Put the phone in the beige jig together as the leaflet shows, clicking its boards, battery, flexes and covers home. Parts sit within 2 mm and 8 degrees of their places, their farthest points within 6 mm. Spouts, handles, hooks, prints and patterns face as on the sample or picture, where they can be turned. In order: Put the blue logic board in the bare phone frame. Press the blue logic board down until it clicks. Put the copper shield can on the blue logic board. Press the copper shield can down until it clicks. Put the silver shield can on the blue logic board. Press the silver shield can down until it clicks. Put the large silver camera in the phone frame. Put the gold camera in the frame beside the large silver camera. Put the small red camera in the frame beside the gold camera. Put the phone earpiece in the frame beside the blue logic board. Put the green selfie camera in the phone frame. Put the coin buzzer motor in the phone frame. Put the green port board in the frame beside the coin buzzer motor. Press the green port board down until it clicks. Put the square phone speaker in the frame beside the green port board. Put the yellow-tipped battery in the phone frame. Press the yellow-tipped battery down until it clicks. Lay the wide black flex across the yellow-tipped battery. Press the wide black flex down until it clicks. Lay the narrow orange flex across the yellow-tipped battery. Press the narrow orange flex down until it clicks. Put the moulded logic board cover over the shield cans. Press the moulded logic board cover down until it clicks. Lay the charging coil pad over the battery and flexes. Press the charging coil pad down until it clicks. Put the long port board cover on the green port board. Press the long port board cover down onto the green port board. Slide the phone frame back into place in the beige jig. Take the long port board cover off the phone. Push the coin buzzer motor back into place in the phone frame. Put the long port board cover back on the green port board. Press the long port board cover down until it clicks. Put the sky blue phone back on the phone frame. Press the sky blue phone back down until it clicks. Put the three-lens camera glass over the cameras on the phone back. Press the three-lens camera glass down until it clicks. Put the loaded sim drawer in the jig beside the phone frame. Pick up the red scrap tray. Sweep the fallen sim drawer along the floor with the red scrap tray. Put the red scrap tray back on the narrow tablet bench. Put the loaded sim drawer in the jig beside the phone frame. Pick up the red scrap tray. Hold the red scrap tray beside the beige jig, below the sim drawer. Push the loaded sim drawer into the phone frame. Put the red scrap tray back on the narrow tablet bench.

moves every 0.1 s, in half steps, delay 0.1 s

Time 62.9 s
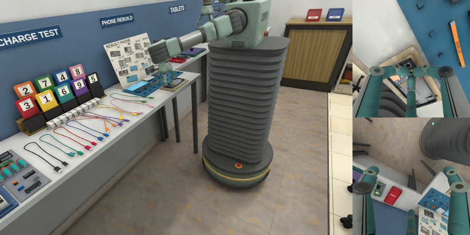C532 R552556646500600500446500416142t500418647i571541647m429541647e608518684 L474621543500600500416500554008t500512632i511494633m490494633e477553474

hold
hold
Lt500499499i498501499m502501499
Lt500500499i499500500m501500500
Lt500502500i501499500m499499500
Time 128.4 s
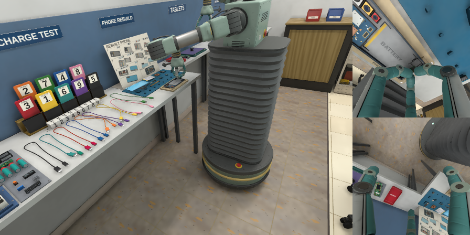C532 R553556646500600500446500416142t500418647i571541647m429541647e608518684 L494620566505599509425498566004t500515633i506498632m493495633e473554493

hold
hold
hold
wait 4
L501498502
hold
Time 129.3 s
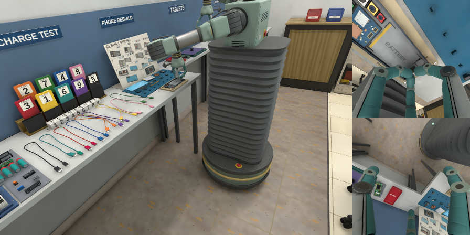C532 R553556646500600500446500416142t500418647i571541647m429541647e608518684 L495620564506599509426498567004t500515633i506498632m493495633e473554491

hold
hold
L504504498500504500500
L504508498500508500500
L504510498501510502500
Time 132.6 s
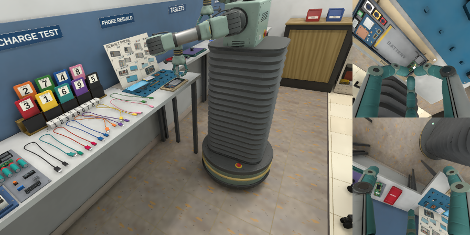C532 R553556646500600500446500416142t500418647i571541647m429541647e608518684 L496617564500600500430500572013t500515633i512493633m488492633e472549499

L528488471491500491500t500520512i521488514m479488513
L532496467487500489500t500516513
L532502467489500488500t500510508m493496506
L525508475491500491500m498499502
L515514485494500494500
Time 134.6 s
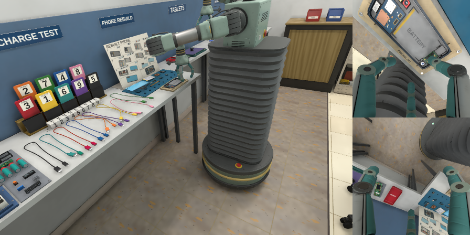C532 R552556646500600500446500416142t500418647i571541647m429541647e608518684 L504616556509599491431513571077t500549649i539477646m461477647e472549497

Lt500495498
hold
L500496500t500496499i496502497m504502497
L498488505t500491493i490506488m510506488
L498480517501498502500t500488489i489506487m511506487
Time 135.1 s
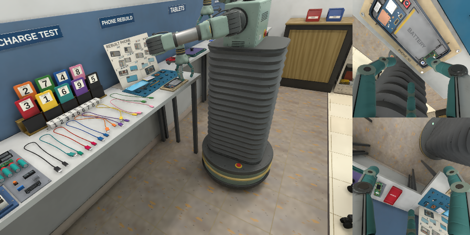C532 R553556646500600500446500416142t500418647i571541647m429541647e608518684 L504615556510599490431514571074t500545647i539478646m461477647e472549497

L493484538504494503500t500489488i491505490m509506490
L488494561505492504500t500491492i491505496m509505496
L483504582506488506500t500494496i491505499m509505499
L481506595506488506500i495503499m505503499
L479508603507486508500t500497499i495503499m505503499
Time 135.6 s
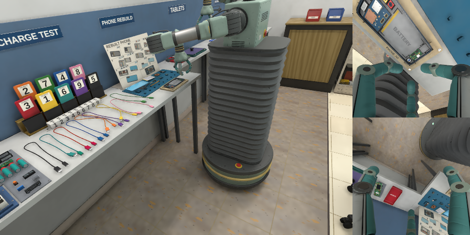C532 R553556646500600500446500416142t500418647i571541647m429541647e608518684 L501614567508599493427511568037t500528633i522487633m478487633e471549506

L479510603507486508500t500495500i497502500
L479510603507486508500t500493500
L479510598507486508500t500495500
L481510590506486506500t500500499i499501499
L484510575506488506500t500499499i496502498m504502499
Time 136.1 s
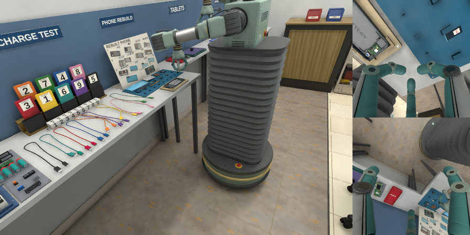C532 R553556646500600500446500416142t500418647i571541647m429541647e608518684 L496616589504600497420505560026t500522633i518490633m483490632e475551525

L490506556505492504500t500499500i499500500m500500501
L492504539503494505500t500498500i498501499m502501499
L495500521t500499501i502499501m499499501
hold
hold
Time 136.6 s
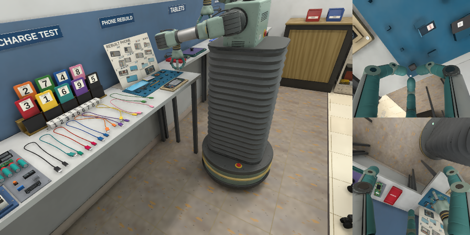C532 R553556646500600500446500416142t500418647i571541647m429541647e608518684 L493618605500600500416500554021t500520632i515491632m484491632e478552536

Lm499500500
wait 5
L500498496
hold
hold
hold
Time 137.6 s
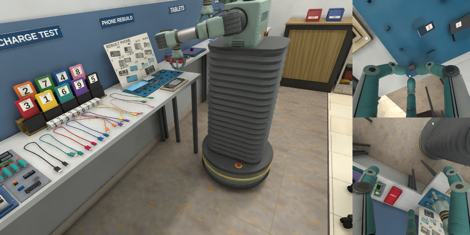C532 R553556646500600500446500416142t500418647i571541647m429541647e608518684 L493618605500600500416500554023t500520633i517490633m483490632e478552536

L503510496
L503520496500502500500
L501526497
L501520497
L501512497
hold
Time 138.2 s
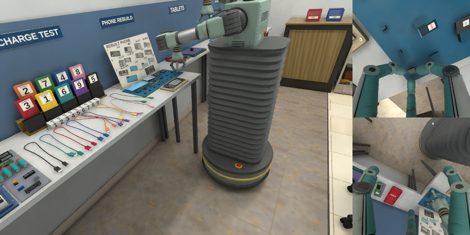C532 R553556646500600500446500416142t500418647i571541647m429541647e608518684 L493623605500600500416500554023t500520633i517490633m483490632e479554536

hold
hold
Lt500495500i496502500m503502500
Lm504502500
Lt500495500i496503500m504502500
Lt500495500i496503500m504502500
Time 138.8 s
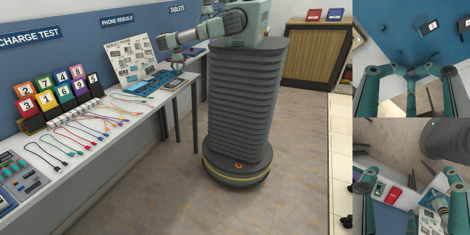C532 R553556646500600500446500416142t500418647i571541647m429541647e608518684 L493623605500600500416500554018t500516633i515491633m485491633e479555536

Lt500500499i499500500m501500500
Lt500499498i496502497m504502497
L501498497i495502496m505503496
hold
Lt500498499i496502497m504502497
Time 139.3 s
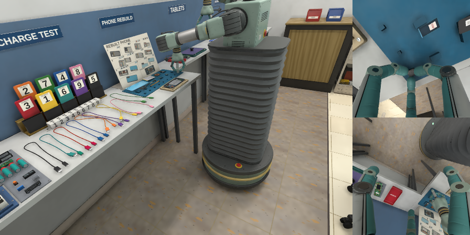C532 R553556646500600500446500416142t500418647i571541647m429541647e608518684 L493623605500600500416500554015t500515632i514492633m486492633e479555536

hold
hold
L501494497
L501492497
L501486497
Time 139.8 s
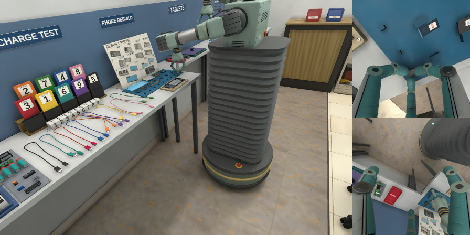C532 R553556646500600500446500416142t500418647i571541647m429541647e608518684 L493623605500600500416500554015t500515633i514493633m486492633e479555536

L501480497
L501476497
L501476497
L501482497
hold
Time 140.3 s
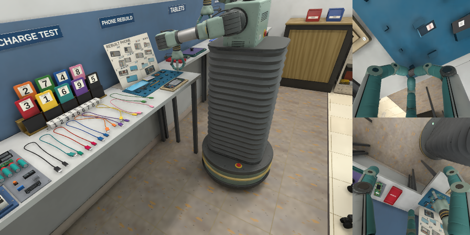C532 R553556646500600500446500416142t500418647i571541647m429541647e608518684 L493619605500600500416500554015t500515633i514493633m486492633e479552536

hold
hold
L498496480
L498494460e489506467
L496492434e481506440
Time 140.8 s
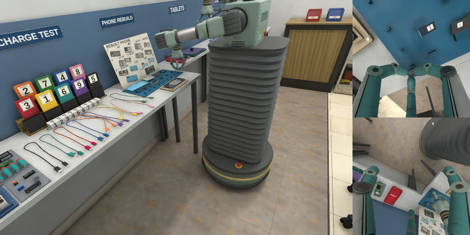C532 R553556646500600500446500416142t500418647i571541647m429541647e608518684 L493618603500600500416500554015t500515633i514493633m486492633e478552536

L496490413
L495492395
L494498385
L496506388
L496510402
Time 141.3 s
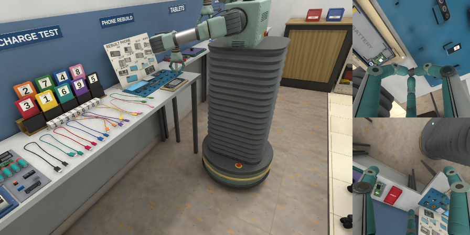C532 R553556646500600500446500416142t500418647i571541647m429541647e608518684 L491618581499600500416499554015t500515633i514493633m486492633e473552516

L497508424
L498506446
L500502470
L499500487
L501498497
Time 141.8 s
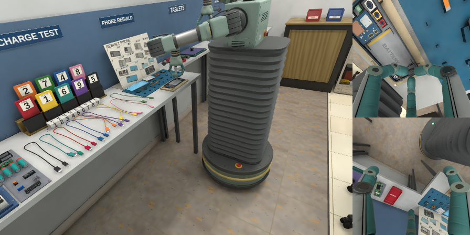C532 R553556646500600500446500416142t500418647i571541647m429541647e608518684 L491619567500600500416500554015t500515633i514493633m486492633e472552500

hold
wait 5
L500498500
hold
hold
L502498499
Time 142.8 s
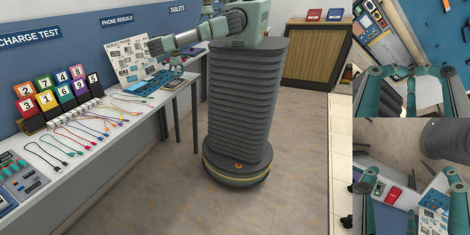C532 R553556646500600500446500416142t500418647i571541647m429541647e608518684 L490619568500600500416500554015t500515633i514493633m486492633e472552500

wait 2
L502504499
L502510499502498499500
L502512499
L502508499
L502504499
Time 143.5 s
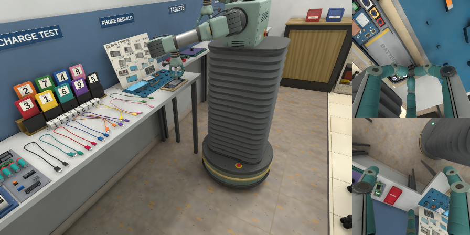C532 R553556646500600500446500416142t500418647i571541647m429541647e608518684 L490621568500600500416500554015t500515633i514493633m486492633e472554500

hold
hold
hold
Lt500499500i498500499m502502499
Lt500499500i499500500m501500500
Lt500502500i501499500m499499500
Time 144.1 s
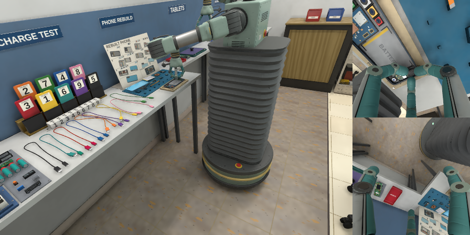C532 R553556646500600500446500416142t500418647i571541647m429541647e608518684 L491622568500600500416500554015t500515633i514493633m486492633e473554500

Lt500503500i503499500m497498500
hold
Li502499500m498499500
hold
hold
L501494497
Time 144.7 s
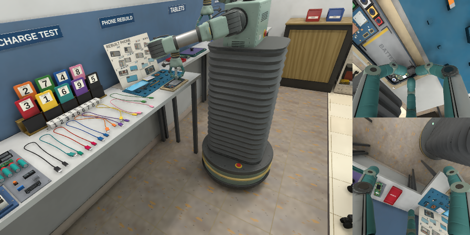C532 R553556646500600500446500416142t500418647i571541647m429541647e608518684 L491622568500600500416500554021t500518633i516491633m484491633e473554500

L501486497
L501476497
L502470499
L502474499
L502484499
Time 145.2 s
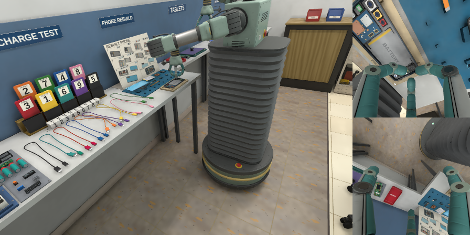C532 R553556646500600500446500416142t500418647i571541647m429541647e608518684 L491618568500600500416500554021t500518633i516491633m484491633e472552500

hold
hold
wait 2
L501486497t500508500i507496500m493496500
L501474497t500515502i514492503m486492503
L502466499t500517508i520488513m480488513
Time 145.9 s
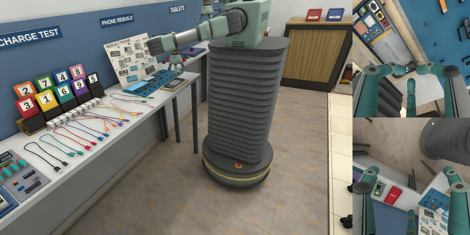C532 R553556646500600500446500416142t500418647i571541647m429541647e608518684 L491616568500600500416500554029t500522633i519489633m481489633e472551500

L502468499t500526513i523486513m477487513
L502478499t500526511i524486509m476486509
Lt500530506i523486503m477487503
Lt500528501i524486500m477486500
Lt500525499i521488500m479488500
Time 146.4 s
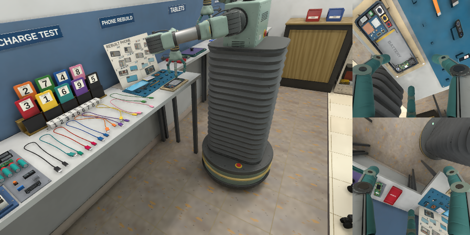C532 R553556646500600500446500416142t500418647i571541647m429541647e608518684 L491611568500600501416500554100t500557648i550471647m450471647e471548500

hold
hold
hold
hold
hold
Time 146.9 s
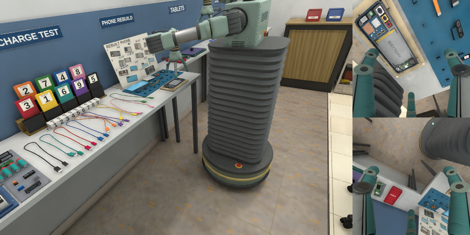C532 R553556646500600500446500416142t500418647i571541647m429541647e608518684 L491611568500600500416500554142t500582647i571459647m429459647e471548500

hold
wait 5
L484498504500498500500t500492500i493504500m507504500
L468498508500494500500t500487500i489506500m511506500
L452496513500490500500
L449496514500490500500t500491500i492505499m508505499
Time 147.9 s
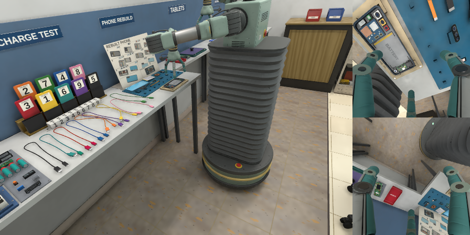C532 R553556646500600500446500416142t500418647i571541647m429541647e608518684 L488611569500600500415500552133t500575647i565463648m435463647e471547500

L445498516500490500500t500494500i492505499m509505499
L445498516500490500500t500495500i491505500m509506500
L443498517501488502500t500495500i490506500m510506500
L443496517501488502500t500494500i490506500m511506500
L445496516501488502500t500493500i490506500m510506500
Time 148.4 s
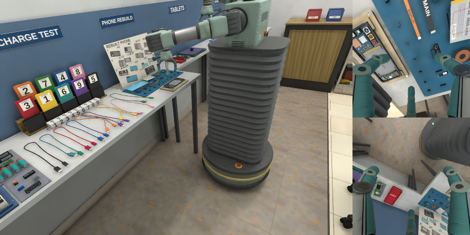C532 R553556646500600500446500416142t500418647i571541647m429541647e608518684 L474611573500600500410500544102t500563647i550471647m451472647e471546502

L445498516500488500500t500492500i490506500m510506500
L445500516500490500500t500492500i490506500m510506500
L445502516501490502500t500491500i496502500m504502500
L445504516501490502500t500491500i495502500m505502500
L445506516501488502500t500489500i497502500
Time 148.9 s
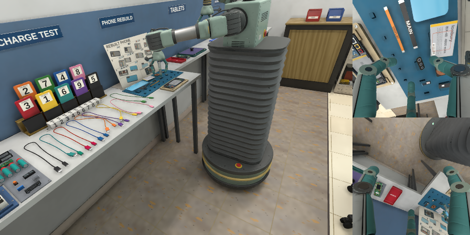C532 R552556646500600500446500416142t500418647i571541647m429541647e608518684 L460612577500600500407500536074t500550647i537478647m463479647e471546507

L445506516500488500500t500499499i496502499m504502499
L445504516500488500500t500497499i492505498m507505498
L445504516501490502500t500499500i499501500m501501500
L447504515501490502500t500494500i497502500m503502500
L452504513501490502500t500498500i503498501m497498501
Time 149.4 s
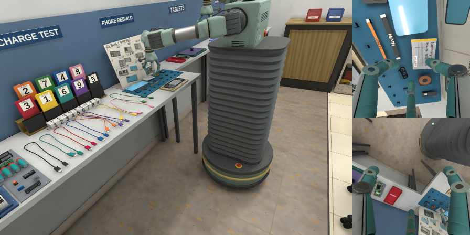C532 R553556646500600500446500416142t500418647i571541647m429541647e608518684 L448613581501600500404501528061t500543646i531482646m469482646e472546515

L460504510500492500500t500498500i499500500m501500500
L476500506t500499500i503498500m497498500
Li502499500m498499500
hold
L503498496
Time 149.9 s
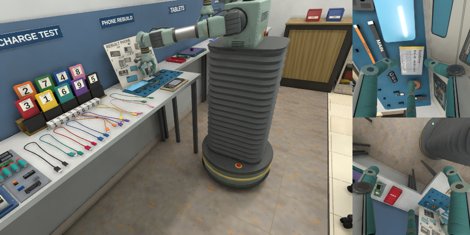C532 R552556646500600500446500416142t500418647i571541647m429541647e608518684 L440615584501600500403501523062t500540646i533481646m467481646e473546522

hold
hold
hold
L501510497
L501520497
L501526497
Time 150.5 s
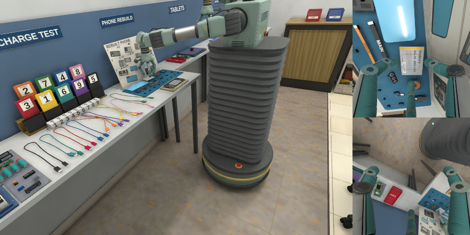C532 R553556646500600500446500416142t500418647i571541647m429541647e608518684 L440615584500600500403500523062t500540646i534480646m466481646e473546522

L501520497
hold
hold
hold
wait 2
Lt500492500i496502500m504502500
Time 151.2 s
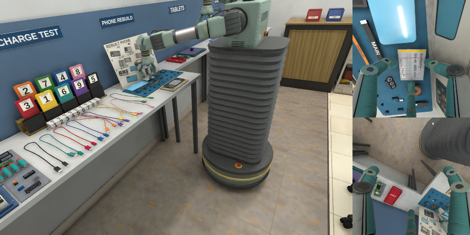C532 R553556646500600500446500416142t500418647i571541647m429541647e608518684 L440620584500600500403500523062t500540646i534480646m466481646e474549522

Lt500490500
Lt500496500i496502500
Li500501500m500500501
Lt500497499i496503499m504503499
Lt500494498i493504498m507504498
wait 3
L502492499
L502486499
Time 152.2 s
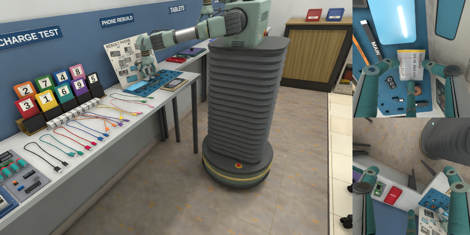C532 R553556646500600500446500416142t500418647i571541647m429541647e608518684 L440619584501600500403500523055t500534646i531482646m469482647e474549522

L502480499
L503476496
L503474496
hold
hold
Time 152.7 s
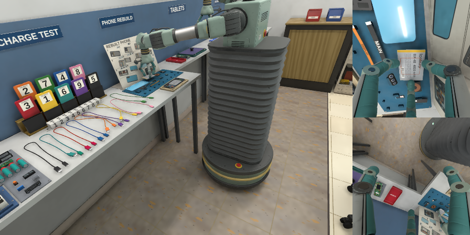C532 R553556646500600500446500416142t500418647i571541647m429541647e608518684 L440616584500600500403500523055t500534646i531482647m469481647e473547522

L504496498
hold
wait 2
L515496490501498502500
L531494481
L552492467500496500500
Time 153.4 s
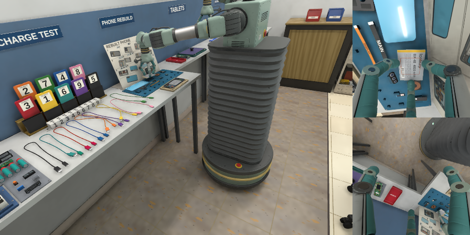C532 R553556646500600500446500416142t500418647i571541647m429541647e608518684 L440615583500600500403500522055t500534646i531482647m469482647e473546521

L568490458500494500500
L583490448500490500500
L595490444500490500500
L600492441499490498500e502516428
L602498440499490498500
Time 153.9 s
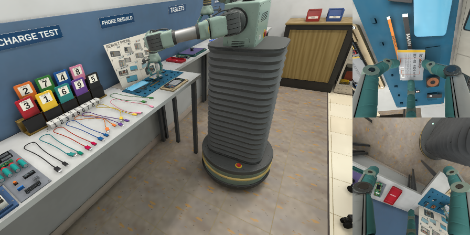C532 R553556646500600500446500416142t500418647i571541647m429541647e608518684 L456613574499600500401499517055t500534646i531482647m469481647e471547505

L602504440499488498500
L600508441499490498500
L591510446499490498500
L579510452499492498500
L560506465
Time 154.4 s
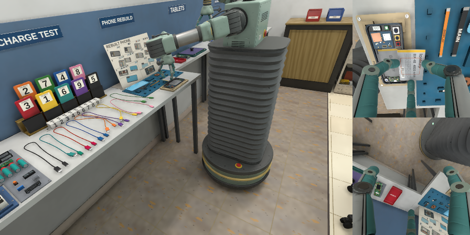C532 R553556646500600500446500416142t500418647i571541647m429541647e608518684 L479615560499600500400499508055t500534646i531482647m469481647e473551490

L543504474500496500500
L524500485
hold
L504498498499500498500
hold
